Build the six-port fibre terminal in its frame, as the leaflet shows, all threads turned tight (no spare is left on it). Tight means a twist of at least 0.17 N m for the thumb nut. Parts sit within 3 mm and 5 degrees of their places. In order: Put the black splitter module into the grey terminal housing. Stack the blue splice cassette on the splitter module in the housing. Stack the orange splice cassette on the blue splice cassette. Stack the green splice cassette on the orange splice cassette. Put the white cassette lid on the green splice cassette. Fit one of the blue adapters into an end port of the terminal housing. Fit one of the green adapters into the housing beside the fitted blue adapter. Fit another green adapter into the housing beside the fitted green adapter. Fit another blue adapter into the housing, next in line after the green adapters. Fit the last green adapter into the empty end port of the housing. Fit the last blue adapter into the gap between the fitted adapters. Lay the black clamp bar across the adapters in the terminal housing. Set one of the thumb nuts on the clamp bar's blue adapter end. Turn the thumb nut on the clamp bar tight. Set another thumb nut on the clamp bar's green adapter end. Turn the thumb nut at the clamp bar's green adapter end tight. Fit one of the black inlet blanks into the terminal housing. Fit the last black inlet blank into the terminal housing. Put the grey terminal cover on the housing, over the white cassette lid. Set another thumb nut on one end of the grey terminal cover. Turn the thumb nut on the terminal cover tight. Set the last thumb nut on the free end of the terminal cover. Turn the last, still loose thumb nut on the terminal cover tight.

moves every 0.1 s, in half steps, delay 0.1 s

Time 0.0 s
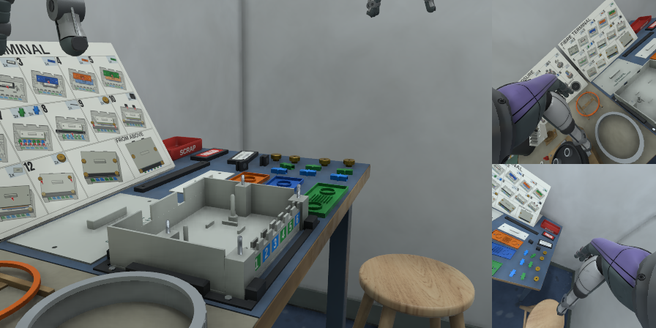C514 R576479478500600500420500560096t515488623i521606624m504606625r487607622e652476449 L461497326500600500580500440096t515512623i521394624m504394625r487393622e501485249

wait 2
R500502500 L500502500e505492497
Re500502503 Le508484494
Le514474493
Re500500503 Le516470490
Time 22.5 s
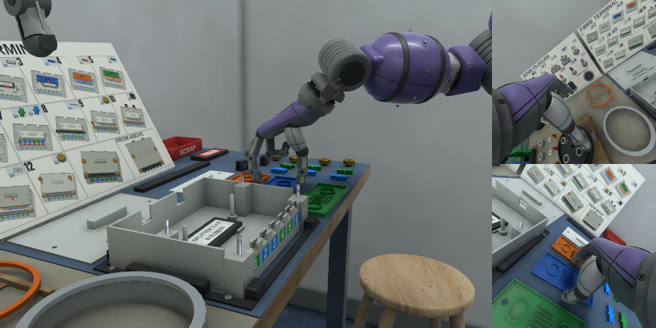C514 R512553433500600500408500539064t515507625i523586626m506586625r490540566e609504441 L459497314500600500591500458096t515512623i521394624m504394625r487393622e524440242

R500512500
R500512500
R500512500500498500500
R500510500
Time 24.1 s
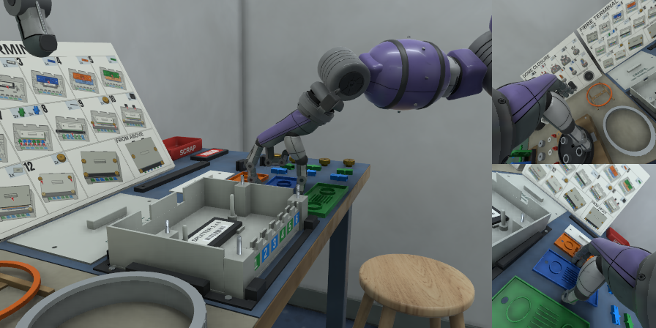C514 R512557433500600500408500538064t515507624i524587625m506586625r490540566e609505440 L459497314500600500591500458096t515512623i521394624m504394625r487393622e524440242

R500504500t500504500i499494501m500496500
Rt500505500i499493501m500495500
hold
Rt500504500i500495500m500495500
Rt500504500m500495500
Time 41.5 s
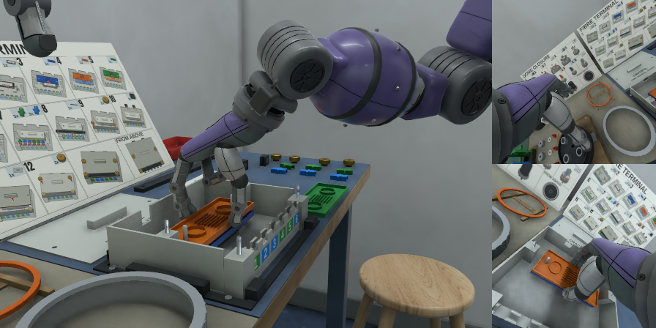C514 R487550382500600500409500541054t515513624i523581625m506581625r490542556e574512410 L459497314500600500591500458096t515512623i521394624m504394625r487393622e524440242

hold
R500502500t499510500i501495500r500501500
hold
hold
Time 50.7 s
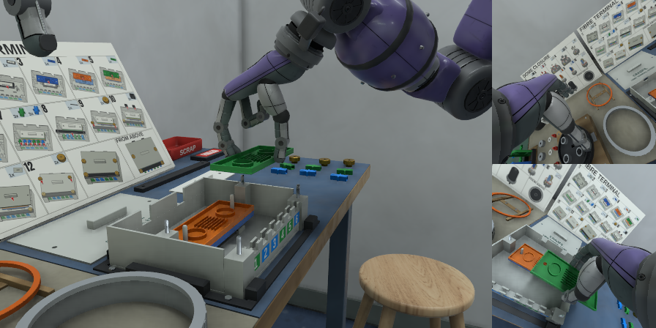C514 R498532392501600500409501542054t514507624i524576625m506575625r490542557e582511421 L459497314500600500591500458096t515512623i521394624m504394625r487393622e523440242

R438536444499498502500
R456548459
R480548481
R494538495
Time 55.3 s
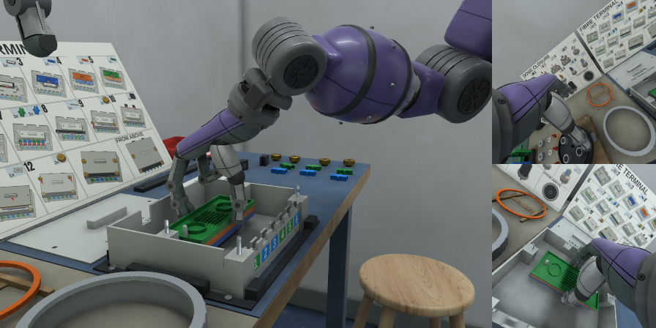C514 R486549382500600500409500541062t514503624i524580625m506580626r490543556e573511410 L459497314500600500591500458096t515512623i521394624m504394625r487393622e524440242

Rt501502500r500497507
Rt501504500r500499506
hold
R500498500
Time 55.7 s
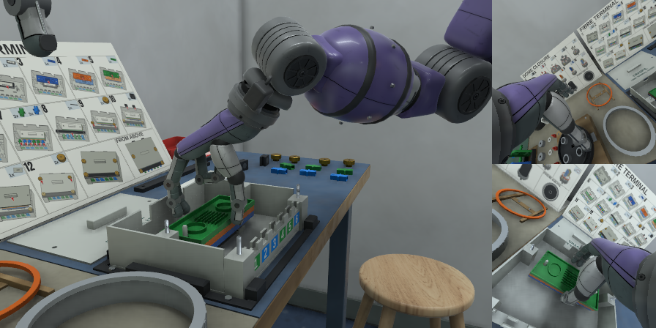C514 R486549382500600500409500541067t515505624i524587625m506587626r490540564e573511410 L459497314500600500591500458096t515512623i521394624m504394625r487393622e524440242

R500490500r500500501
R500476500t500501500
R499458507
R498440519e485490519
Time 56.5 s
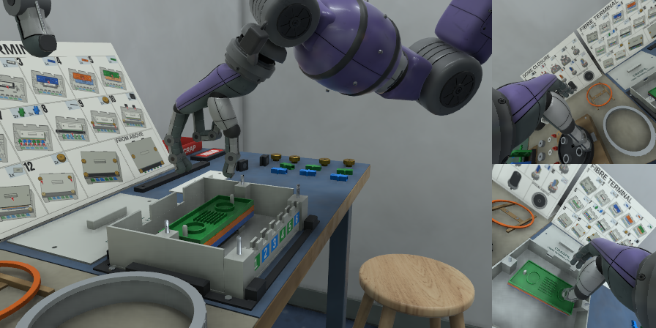C514 R484535392500600500409500541049t515514624i524578625m506578626r490540566e571509416 L459497314500600500591500458096t515512623i521394624m504394625r487393622e524440242

R490500595t500510500i500489500m500488500
R488508596t500509500i500495500m500494500
R489512599t500503500i500496500m500496499
R490512598t500504500e512482551
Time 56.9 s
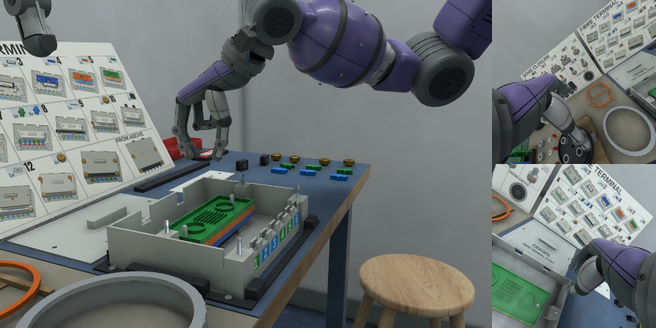C514 R482536411500600500409500542026t515526624i524567625m506566626r490540566e573507425 L459497314500600500591500458096t515512623i521394624m504394625r487393622e524440242

R490512595t500503499m500497499
R488514596t501510497i499495498m500495498r500500498
R488518594t500502500i500499500m500499500r500500501
R489524592502502501500t500505499i500497500m500499500r500500499
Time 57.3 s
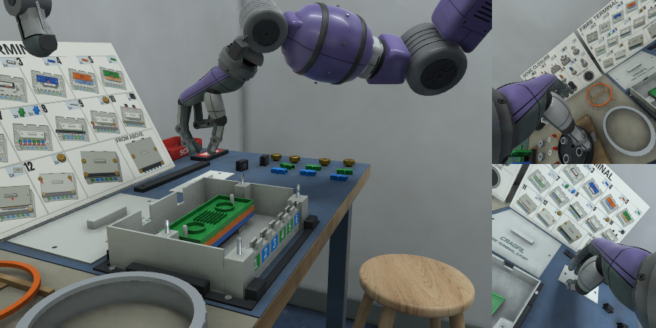C514 R480538431500600500409500542015t516533623i523563624m506562624r490540565e575503434 L459497314500600500591500458096t515512623i521394624m504394625r487393622e524440242

R491534583t500509498i500496499m500497499r500500497
R493544572t499497501i500502500m500502501r500500501
R495548550r500500502
R498546524
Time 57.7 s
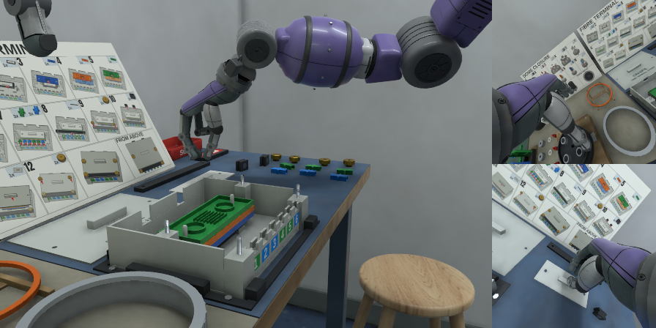C514 R478546447500600500409500543013t515534623i523562625m506562625r490540565e575500439 L459497314500600500591500458096t515512623i521394624m504394625r487393622e524440242

R499534504
Rm500501500
hold
hold
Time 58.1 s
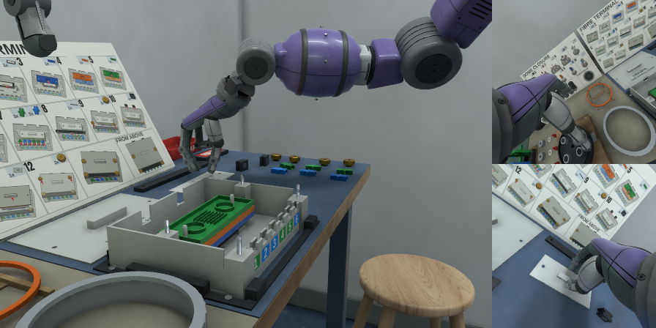C514 R477551449500600500410500543020t515530624i523565625m506565625r490540566e575501438 L459497314500600500591500458096t515512623i521394624m504394625r487393622e524440242

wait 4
R500502500
R501504498
R501508498
R500510500
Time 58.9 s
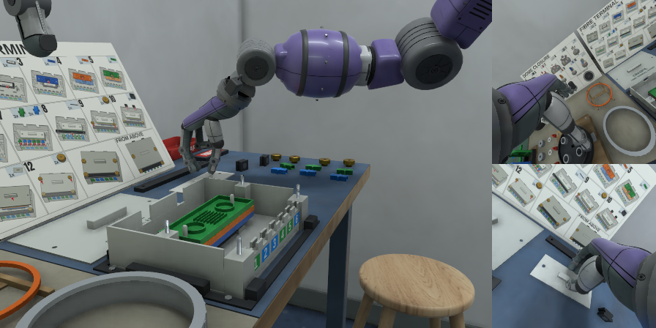C514 R478552448500600500410500543020t515530624i523565625m506565625r490540566e575501438 L459497314500600500591500458096t515512623i521394624m504394625r487393622e524440242

R500512500
R500512500
R500512500
R500508500
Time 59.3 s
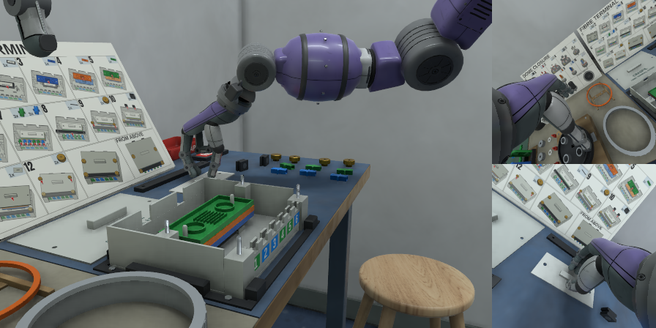C514 R478554449500600500410500543020t515530624i523565625m506565625r490540566e575501437 L459497314500600500591500458096t515512623i521394624m504394625r487393622e524440242

R500506500
R502506501
R502506501
R500506500
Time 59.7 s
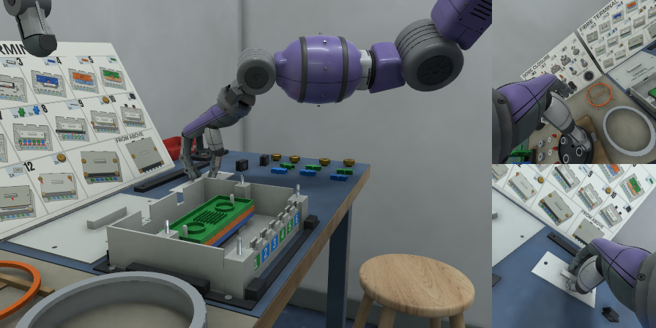C514 R478556449500600500409500543020t515530624i523565625m506565625r490540566e575501437 L459497314500600500591500458096t515512623i521394624m504394625r487393622e524440242

hold
R500500500
Rt501500500
Rt501499500
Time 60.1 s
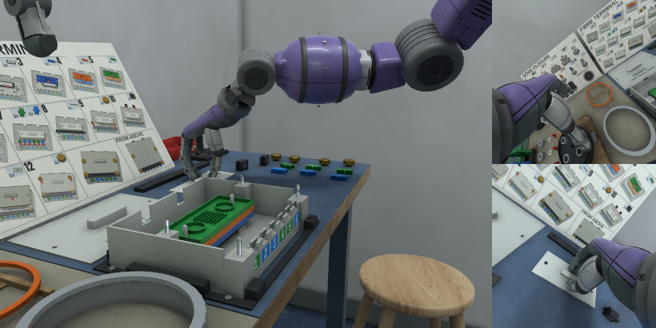C514 R478556448500600500409500543020t514529624i523565625m506565625r490540566e575501437 L459497314500600500591500458096t515512623i521394624m504394625r487393622e524440242

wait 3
R500502500
R500504500t500503500i500499500m500497500
Rt500505500i500496500m500495500
Rm500495500
Rt500505500i500496500m500495500
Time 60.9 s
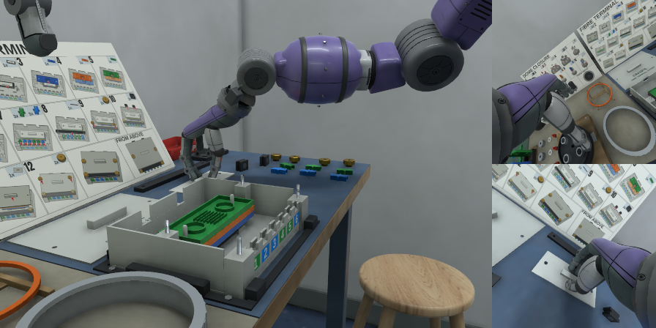C514 R478556448500600500410500543018t515530625i524563625m506562625r490540566e575501437 L459497314500600500591500458096t515512623i521394624m504394625r487393622e524440242

Rt500506500i500496500m500495500
Rt500506500m500499500
Rt500507499i500496500
Rt500503499i500499500m500498499
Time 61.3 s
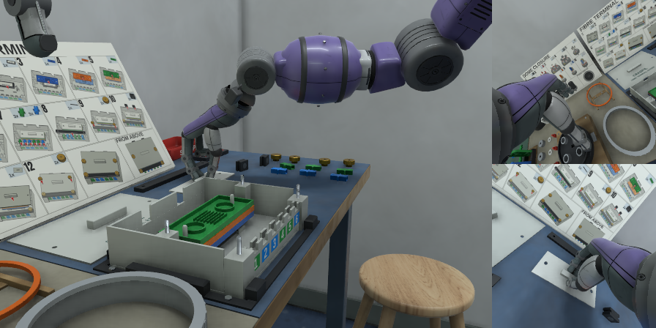C514 R477556449500600500410500543010t515533625i524559625m506558626r490540566e575501437 L459497314500600500591500458096t515512623i521394624m504394625r487393622e524440242

Rt501507498i500498499m500495498
Rt501511496i499496498m500493497r500500497
R502502501t501513496i499495498
R502488501r500500497
R501466498r500500497
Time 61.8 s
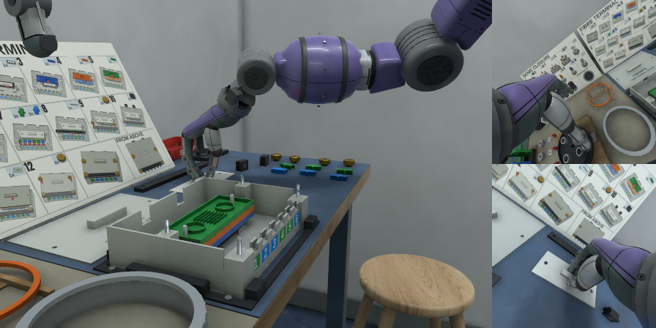C514 R478556449500600500410500543008t515535625i524558625m507558625r490540563e575501437 L459497314500600500591500458096t515512623i521394624m504394625r487393622e523440242

R500436490
R502422476r500500497
R506426445
R510442415r500501497
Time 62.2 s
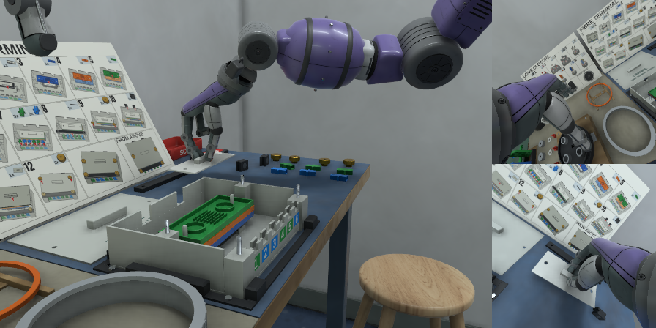C514 R478543445499600501410499543008t515535625i524558625m507558625r490540560e576501439 L459497314500600500591500458096t515512623i521394624m504394625r487393622e524440242

R513462392
R514476385
R515484383498498499500r500501499
R515488383e487516456
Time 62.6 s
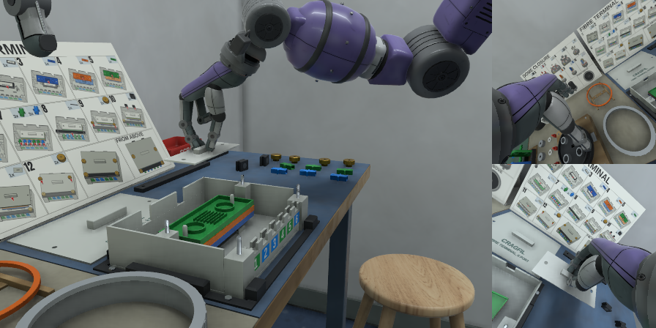C514 R481535424499600501410499543008t515535625i524558625m507558625r490541557e575504433 L459497314500600500591500458096t515512623i521394624m504394625r487393622e524440242

R514488388e483512458
R514488385r500501499e475504467
R514494385e475504461
R513500389e478508451
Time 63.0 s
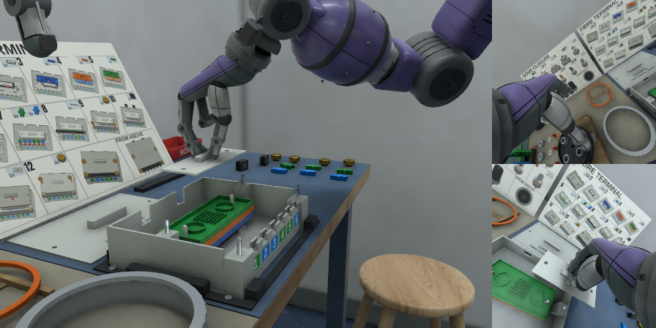C514 R484533400499600500409499542008t515535625i524558625m507558625r490543556e572507425 L459497314500600500591500458096t515512623i521394624m504394625r487393622e523440242

R513520405
R511540424
R506544458
R502542481
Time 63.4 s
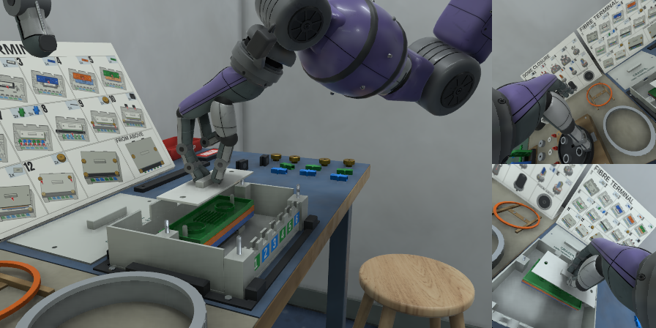C514 R487538382500600500409500542008t515535625i524558625m507558625r490543556e570509415 L459497314500600500591500458096t515512623i521394624m504394625r487393622e523440242

R500524500
R502510501500498500500
hold
hold
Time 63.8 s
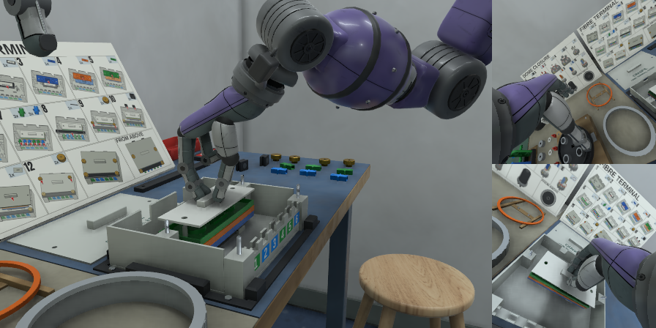C514 R487542382500600500409500541008t515535625i524558625m507558625r490543556e571510413 L459497314500600500591500458096t515512623i521394624m504394625r487393622e524440242

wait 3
R500502500
R498504499
R498506499500498500500
R498506499
R500506500
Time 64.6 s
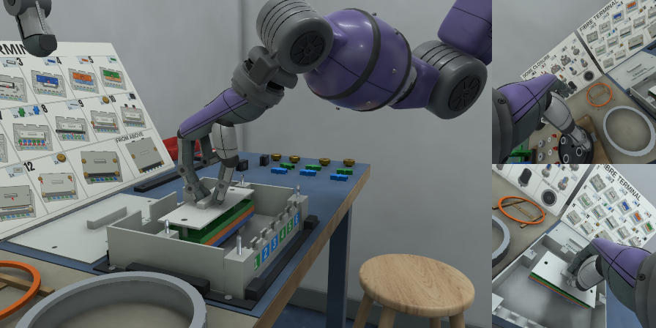C514 R487543381500600500409500541008t515535625i524558625m507558625r490543556e571510413 L459497314500600500591500458096t515512623i521394624m504394625r487393622e524440242

R500506500
R500506500
R500510500
R500510500
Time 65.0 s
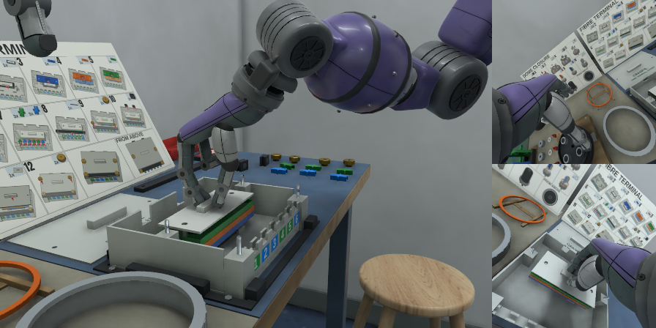C514 R487544381500600500409500540008t515535625i524558625m507558625r490543556e572510413 L459497314500600500591500458096t515512623i521394624m504394625r487393622e524440242

R500510500
hold
R500502500
R500502500
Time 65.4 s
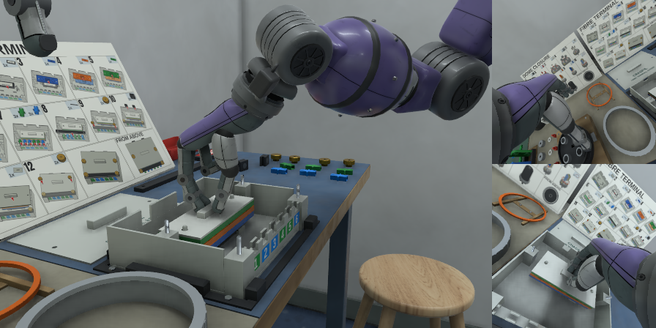C514 R487546381500600500409500540008t515535625i524558625m507558625r490543556e572510413 L459497314500600500591500458096t515512623i521394624m504394625r487393622e524440242

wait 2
Rt501506499i499498500m499497499
Rt500499500i500499500m500499500
Ri500501500m500501500
Rt500499500i500502500m500502500
Rt500498500i500503500m500503500
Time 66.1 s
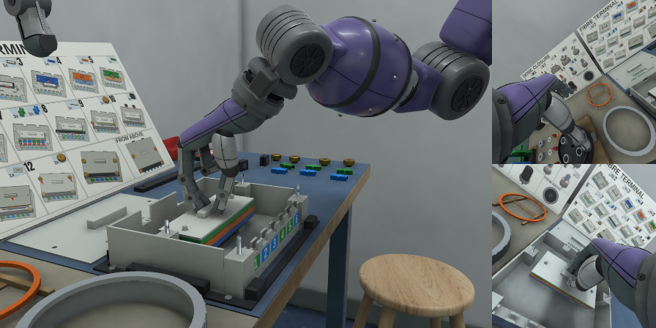C514 R487546382500600500409500540010t515534625i524558625m507558626r490543556e572510413 L459497314500600500591500458096t515512623i521394624m504394625r487393622e524440242

Rt500497500i500503500m500503500
Rt500494500i500504500m500505500r500499504
Rm500505500r500498506
Rt500495500m500505500r500498507
